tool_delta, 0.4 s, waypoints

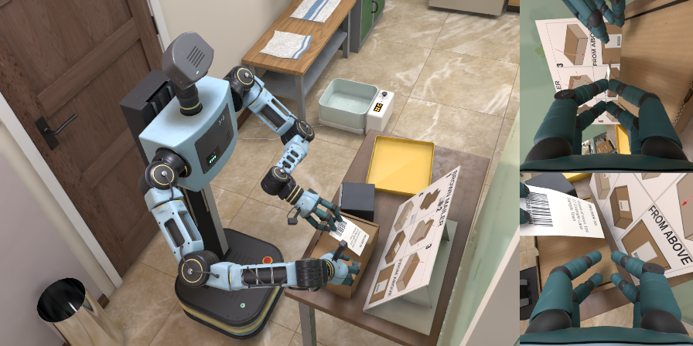R 115 1210 717, 50 72 48, 69 0 -72, 12, tips 18 -14 131, 19 14 131, -19 14 131, -19 -14 131. L 94 1168 837, 76 47 -44, -40 88 24, 0, tips 18 7 128, 19 -3 128, -19 -5 129, -19 5 128. Base. Camera 1348, -8 74 67, 99 11 0

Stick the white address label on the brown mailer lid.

R500500500500500500499t500500500i500500500m500500500r500501500 L500498501500500500500t500487493i500519487m500523485r500478486 B500500500
